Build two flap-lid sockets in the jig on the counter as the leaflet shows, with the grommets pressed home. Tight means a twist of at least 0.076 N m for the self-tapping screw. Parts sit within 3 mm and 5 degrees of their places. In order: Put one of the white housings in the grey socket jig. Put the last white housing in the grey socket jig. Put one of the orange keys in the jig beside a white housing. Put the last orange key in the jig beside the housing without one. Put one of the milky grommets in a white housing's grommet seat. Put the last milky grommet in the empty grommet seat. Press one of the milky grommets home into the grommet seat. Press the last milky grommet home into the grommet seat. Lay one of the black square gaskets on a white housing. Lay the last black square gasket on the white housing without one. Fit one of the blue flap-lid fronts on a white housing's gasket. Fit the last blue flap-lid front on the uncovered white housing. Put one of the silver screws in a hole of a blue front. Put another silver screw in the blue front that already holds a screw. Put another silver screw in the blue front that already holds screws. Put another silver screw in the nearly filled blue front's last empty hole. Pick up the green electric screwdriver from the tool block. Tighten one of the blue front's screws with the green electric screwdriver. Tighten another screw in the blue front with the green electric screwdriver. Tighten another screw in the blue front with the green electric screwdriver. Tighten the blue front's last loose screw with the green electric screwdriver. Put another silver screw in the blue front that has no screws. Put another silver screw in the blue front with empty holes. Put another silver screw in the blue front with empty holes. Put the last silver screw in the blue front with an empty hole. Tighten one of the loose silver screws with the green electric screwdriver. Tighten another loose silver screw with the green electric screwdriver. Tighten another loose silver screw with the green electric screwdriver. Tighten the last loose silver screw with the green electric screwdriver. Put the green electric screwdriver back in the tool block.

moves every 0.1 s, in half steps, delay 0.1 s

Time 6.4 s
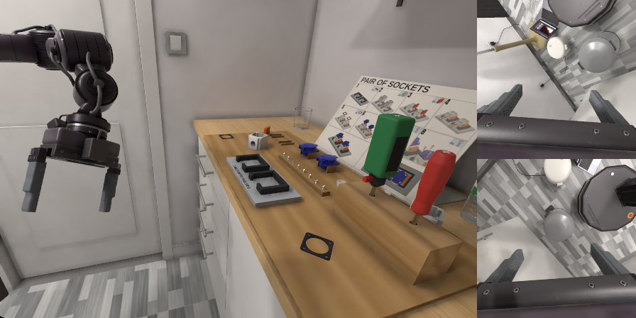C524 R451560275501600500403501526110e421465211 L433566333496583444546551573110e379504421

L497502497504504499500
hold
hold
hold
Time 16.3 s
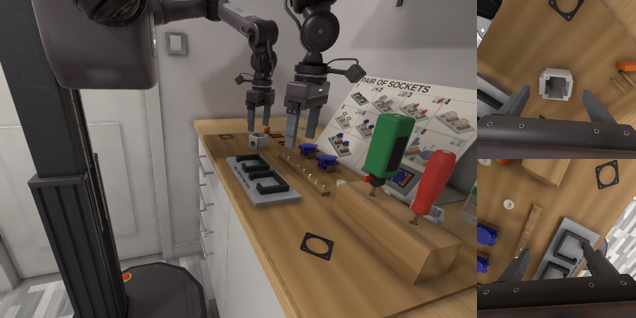C524 R539545378500600500435500424086e508448316 L521560453501600500560500580086e476461504

L496498501
hold
hold
L500514497
L501530496500502500500
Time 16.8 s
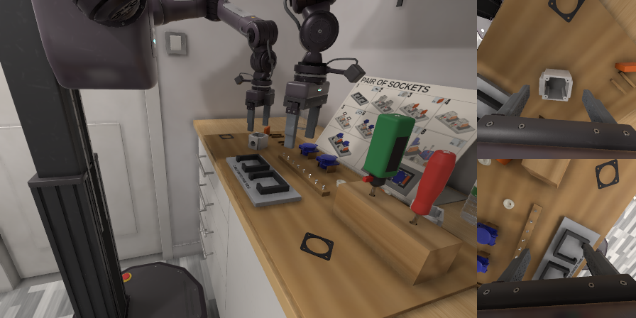C524 R538545378500600500435500424086e508448316 L521560453501600500560500580086e476461504

L500540497
L499542499
L497534500
L496522501
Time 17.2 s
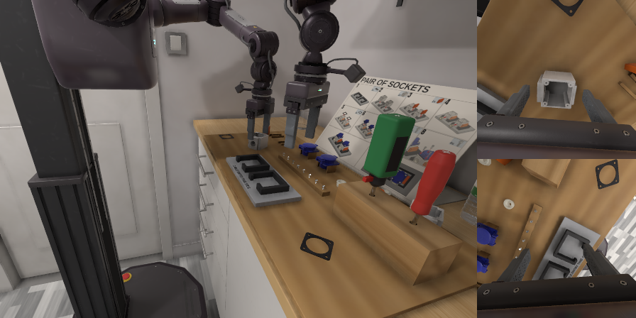C524 R539545378500600500435500424086e508448316 L522569452500600500560500580086e478466503

hold
hold
L500498500500500500460
L500500500500500500460
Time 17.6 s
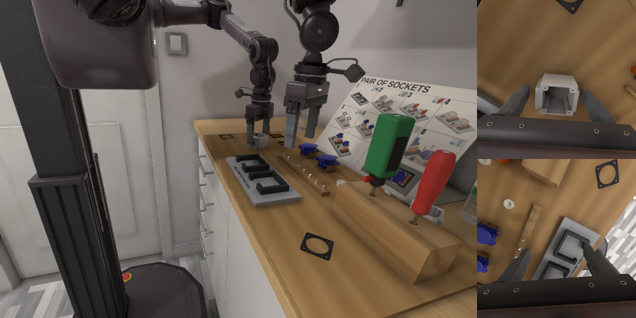C524 R538545378500600500435500424086e508448316 L522572452500600500560500580086e479468502

L497500500500500500460
hold
L496498501500500500460
L497498503500500500460
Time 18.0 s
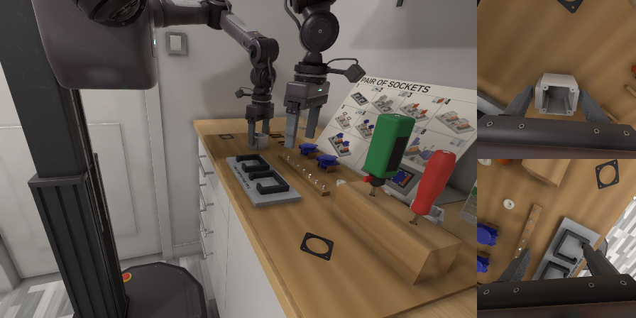C524 R538545378500600500435500424086e508448316 L522572452500600500560500580068e479468502

L499498501500500500490
L499498501500500500490
L497498500500500500490
Le503492494
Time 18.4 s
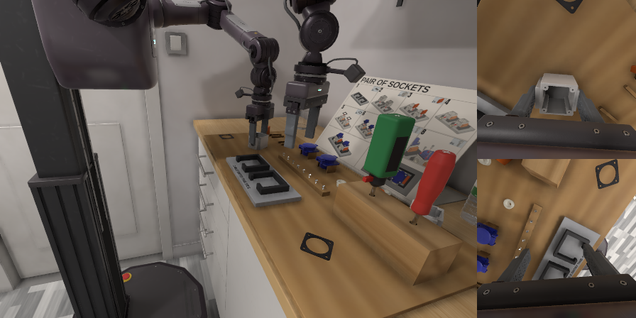C524 R538545378500600500435500424086e508448316 L522572452500600500560500580062e479468502

hold
hold
hold
hold
hold
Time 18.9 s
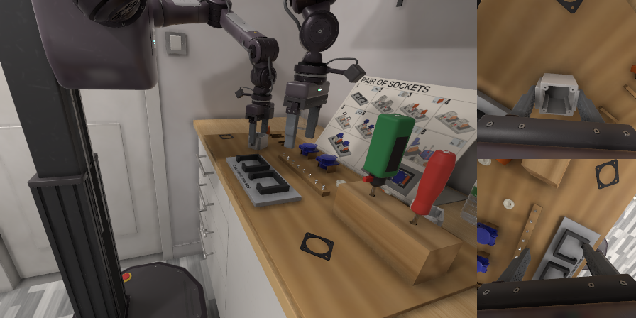C524 R538545378500600500435500424086e508448316 L522572452500600500560500580062e479467502

L497480500
L496460496499502499500
L494454477497510500500
L488456452497518503500
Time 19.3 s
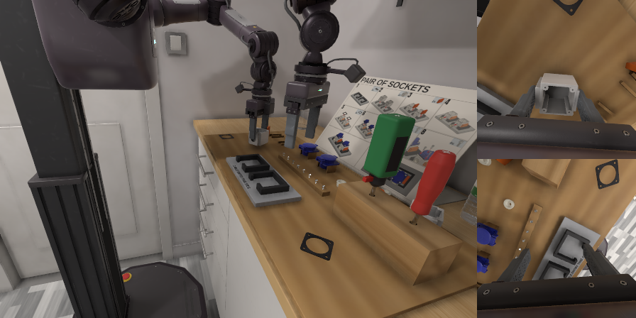C524 R538545378500600500435500424086e508448316 L522566451500600500562500579062e478465502

L483466422496530501500
L479476398493538502500
L477478389493542502500e532490436
L477480389493542502500e530488432
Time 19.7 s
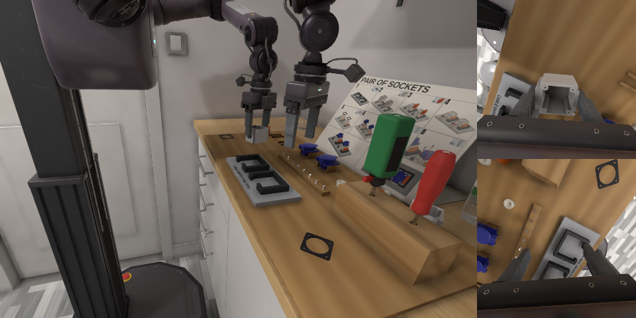C524 R538545378500600500435500424086e508448316 L518560433498600496579504561062e482462495

L477480394492540500500e525492435
L477482403492536500500
L485490432494526500500
L490500465497516500500
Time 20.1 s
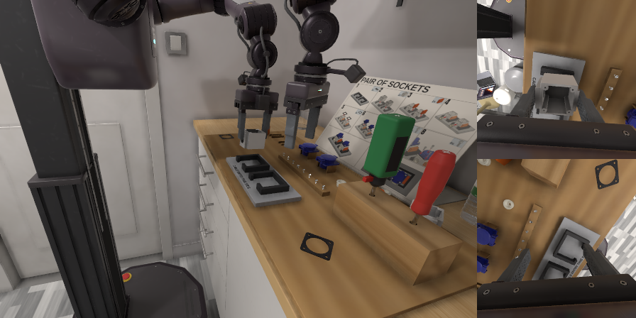C524 R538545378500600500435500424086e508448316 L513556410496600492593507535062e487459480

L494508486
L497510497
L497506503499500499500
hold
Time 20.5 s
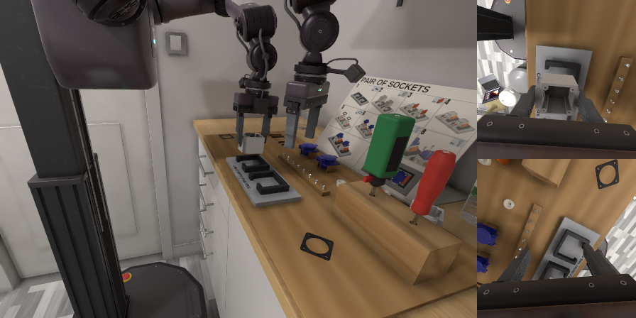C524 R538545378500600500435500424086e508447316 L513558407495599491595507531062e489461476

hold
hold
L497512500
L499526501
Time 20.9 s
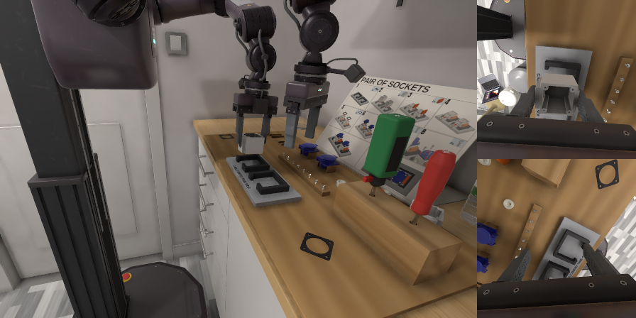C524 R538545378500600500435500424086e508448316 L513558407496599491595507531062e488461477

L497528503
L499524504500500500500
L500514506
L500502508
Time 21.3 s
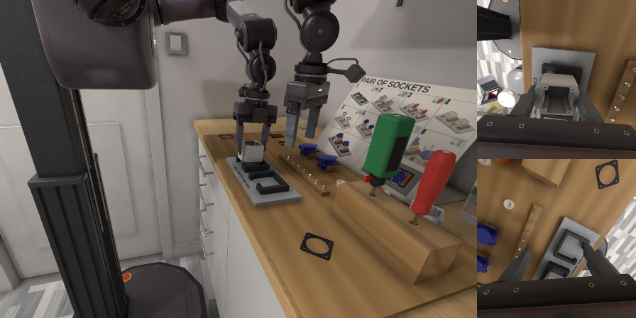C524 R539545378500600500435500424086e508447316 L513564407495599491595507531062e489464476

L499498507504500499500
L497500503507500496500
L497502500511500494500
L497504500511500494500
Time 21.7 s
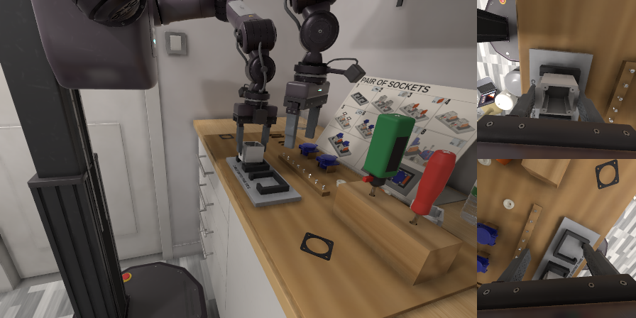C524 R538545378500600500435500424086e508447316 L513565408497600494595504531062e490464475

L496508499507500496500
L494512500504500499500
L496514501
L497512500
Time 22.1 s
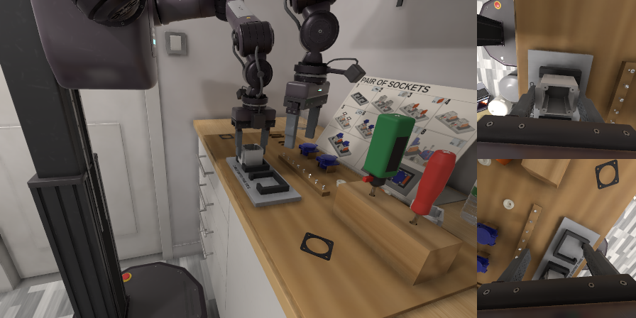C524 R538545378500600500435500424086e508447316 L513567407500600500595500531062e490464470

L497508500
hold
hold
L496500501500500500515
hold
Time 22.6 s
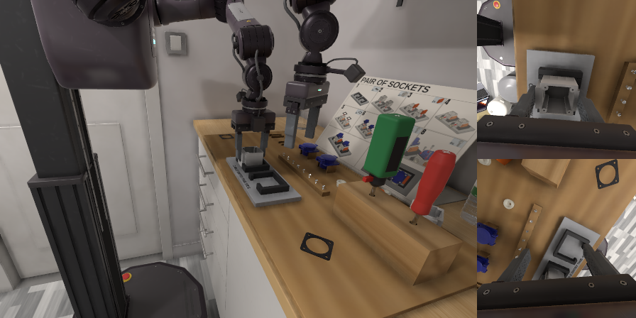C524 R538545378500600500435500424086e508447316 L513569407500600500595500531062e491466469

hold
hold
hold
hold
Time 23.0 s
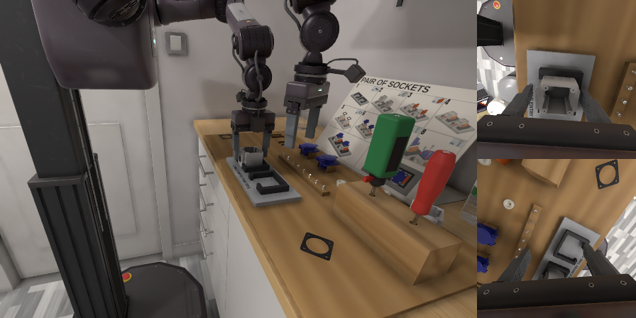C524 R538545378500600500435500424086e508448316 L513569407500600500595500531077e491466469

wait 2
L499478501e497482497
R499498504 L499456501500500500481
R506496520500512500500 L500440511499498499500
R519496541500526500500 L503438525500494500500
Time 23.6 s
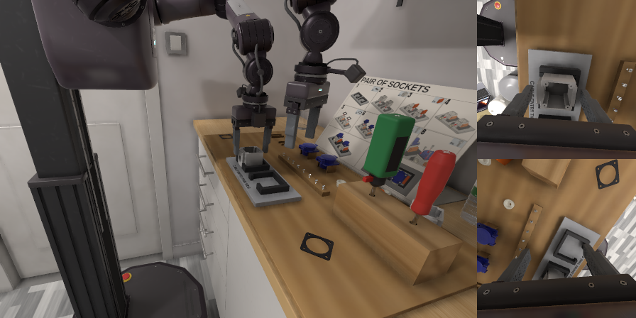C524 R539545378500600500435500424086e508448316 L513564407500600500595500531077e490462470

R536496572500542500500 L512460556500486500500
R551496594500558500500 L520490586500478500500
R555494604500566500500 L526506606500472500500e480502570
R555494607500566497500 L527510613500470500500e476502568
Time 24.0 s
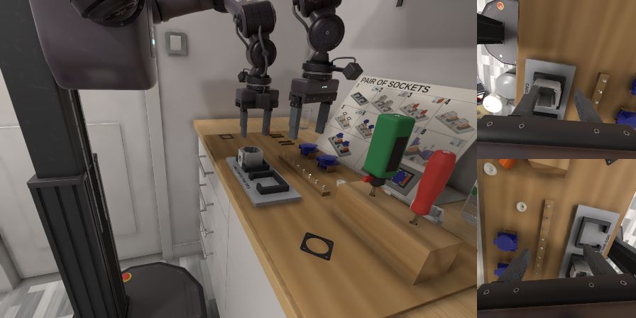C524 R547545392500600500414500448086e515448331 L516556419500600500591500541058e487458481

R555494604500566497500 L527510613500468500500e473506565
R552492598501566499500 L524512613500468500500e470510563
R549494584501564499500 L526512614500470500500e470510557
R545498566501560499500 L529510614501470499500
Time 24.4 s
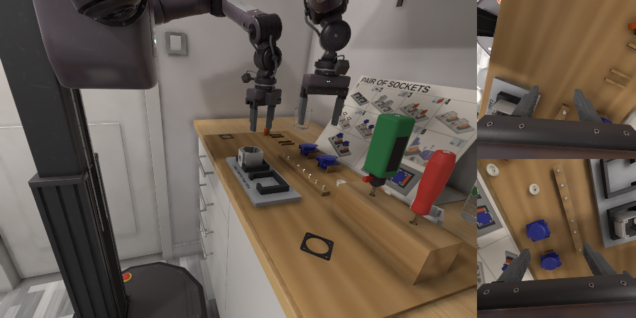C524 R560544415500600500400500498086e520453355 L523558444500600499579501562058e480459497

R542500540501554499500 L527512613501468499500
R538502518500552500500 L527512613501468501500
R535504495500552500500e491518547 L527510610501470501500
R531508477501550499500e497514520 L524510604501472499500
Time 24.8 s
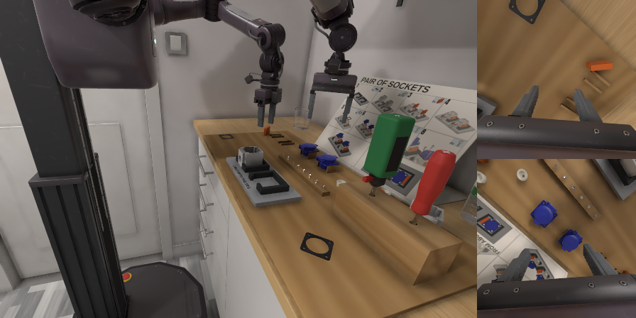C524 R570544426500600500409500541086e520460372 L530561470500600500562501579058e474461508

R530510451500552497500e507518490 L520508580501478499500
R529514427500558500500 L512504551500484500500
R530518403501562499500 L506500520
R531520388501564499500
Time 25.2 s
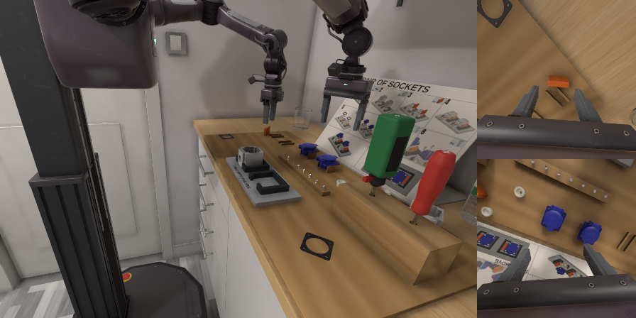C524 R578547417500600500433500575086e521462369 L535564489500600499547501588058e471464512

R529522384500566500500e509514439 L499498496
R528520385500566500500e505510449
R528518388500566500500e504518453
R529520386500568500500e502524460
